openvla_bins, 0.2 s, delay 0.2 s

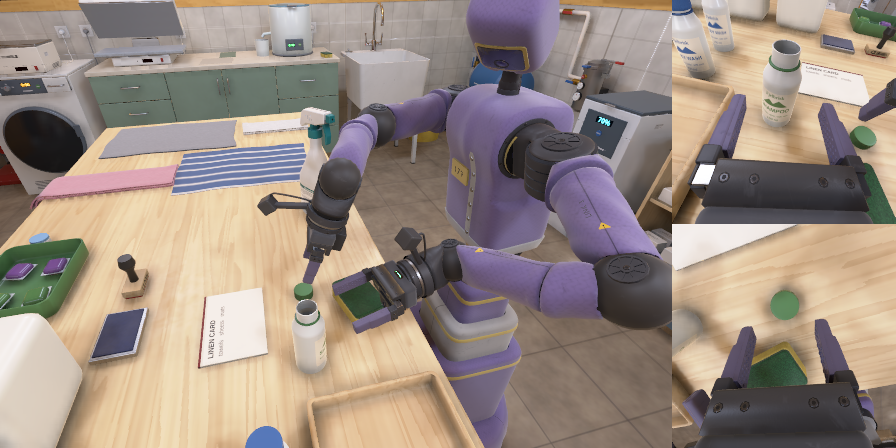R -48 72 632, -31 79 52, -6 -57 82, 55. L 22 120 522, -91 35 -20, -37 -52 77, 68. Camera 493, -1 -82 -57

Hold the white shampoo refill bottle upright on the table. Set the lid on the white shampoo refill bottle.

125 141 138 128 127 127 196 110 143 130 128 128 128 255
